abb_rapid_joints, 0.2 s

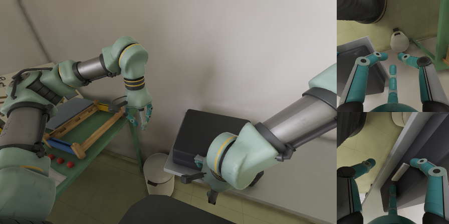R joints 131 4 -124 138 95 -63 148, 361 -30 55, 36 1 -93, 93 2 36, 87, tips 0 -51 147, 44 26 147, -44 26 147. L joints 102 51 -78 115 -123 134 122, 418 252 159, 0 -1 -100, -25 97 -1, 27, tips 0 21 146, 19 -11 146, -18 -10 146. Torso joints 248. Base. Head 20 36. Camera 108 32 479, 76 28 -59, 34 -94 0
T_ROB_R: MoveAbsJ [130.7,4.0,-124.2,138.4,95.1,-62.9,148.2], vmax, fine, tool0;
T_ROB_R: g_MoveTo 86.6;
T_ROB_R: Set_thumb [0.0,-51.5,146.5];
T_ROB_R: Set_index [44.3,25.5,146.6];
T_ROB_R: Set_middle [-44.5,25.6,147.0];
T_ROB_L: MoveAbsJ [102.5,51.5,-78.2,115.5,-122.7,133.6,121.9], vmax, fine, tool0;
T_ROB_L: g_MoveTo 26.6;
T_ROB_L: Set_thumb [0.0,21.2,146.4];
T_ROB_L: Set_index [18.7,-10.8,146.3];
T_ROB_L: Set_middle [-18.4,-10.3,146.1];
Set_torso [248.0];
Set_base [0.0,0.0,0.0];
Set_head [20.0,36.1];

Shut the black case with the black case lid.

T_ROB_R: MoveAbsJ [135.1,8.6,-120.4,135.9,109.1,-61.5,134.6], vmax, fine, tool0;
T_ROB_R: g_MoveTo 86.7;
T_ROB_R: Set_thumb [0.0,-51.9,146.5];
T_ROB_R: Set_index [44.4,25.7,146.5];
T_ROB_R: Set_middle [-44.7,25.8,147.0];
T_ROB_L: MoveAbsJ [102.5,51.5,-78.2,115.5,-122.7,133.7,121.9], vmax, fine, tool0;
T_ROB_L: g_MoveTo 26.5;
T_ROB_L: Set_thumb [0.0,21.1,146.3];
T_ROB_L: Set_index [18.9,-10.9,146.2];
T_ROB_L: Set_middle [-18.9,-10.6,146.0];
Set_base [-0.3,0.0,0.0];
